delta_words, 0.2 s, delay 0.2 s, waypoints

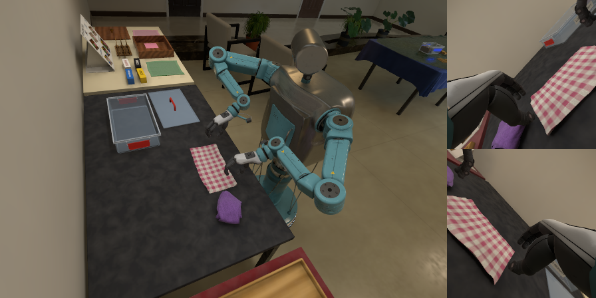R 42 759 882, -31 94 -17, -79 -35 -51, 42, tips 15 18 124, 21 76 125, 4 75 125. L 133 758 644, -34 94 -11, 91 35 21, 42, tips 15 -18 124, 21 -75 126, 4 -75 125. Base. Camera 850, 8 69 72, 99 -12 0

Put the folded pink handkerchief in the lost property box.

R left 5 up 5 away 4 tipaway 5 ccw 17 tipright 2 open 1t500500500i500500500m500500500 L left 17 up 5 near 14 tipnear 1 cw 17 tipright 5 open 1t500500500i500500500m500499500 B500501500
